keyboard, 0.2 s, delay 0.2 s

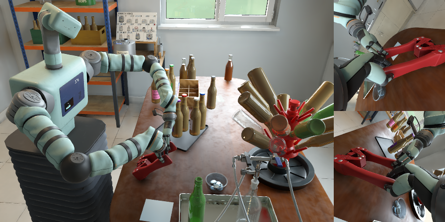R -18 755 917, 13 99 -3, 29 -1 96, 10, tips 11 34 101, 21 57 106, 5 58 106. L 6 757 1025, 12 99 -9, 12 7 99, 10, tips 10 -36 100, 20 -58 106, 7 -59 107. Base. Camera 899, 0 49 87, 100 0 0

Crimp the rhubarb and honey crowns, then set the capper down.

R> d2 f19 i1 j5 x10 L> d1 f20 s1 i1 j5 x10
